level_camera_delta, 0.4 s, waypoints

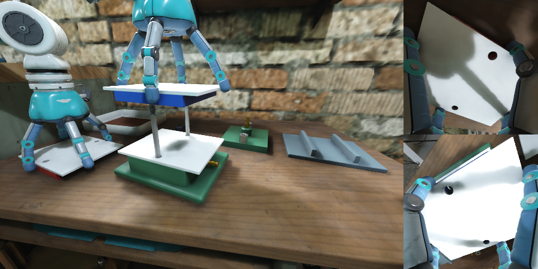R -49 23 253, 0 100 0, 15 0 99, 119, tips 0 -66 123, 84 0 117, 0 66 124, -84 0 117. L -269 156 290, -1 100 -1, 63 1 78, 120, tips 0 67 124, 89 0 115, 0 -66 125, -87 0 116. Base. Head 10 22. Camera 171, 0 38 93, 100 0 0

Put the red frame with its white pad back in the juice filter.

R500500500500500500485t500516502i495500503m500477503r506500503 L490452504500501500485t500484503i497500502m500523503r501500500
